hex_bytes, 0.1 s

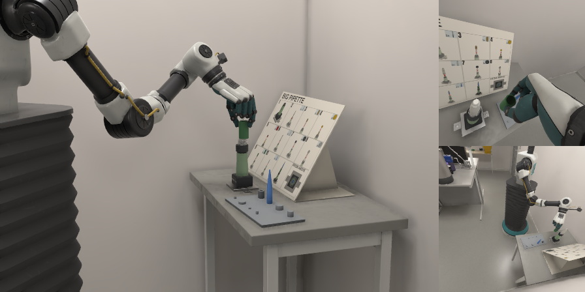R 66 255 1607, 13 98 17, 88 -3 -48, 13, tips 15 28 124, 15 66 125, 7 45 64, -10 42 56, -22 41 51. Base. Camera 468, 0 20 98, 100 1 0

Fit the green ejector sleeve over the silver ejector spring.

8C87AC74C800800800FFF800800800800800800800800800800800800800800800800800800
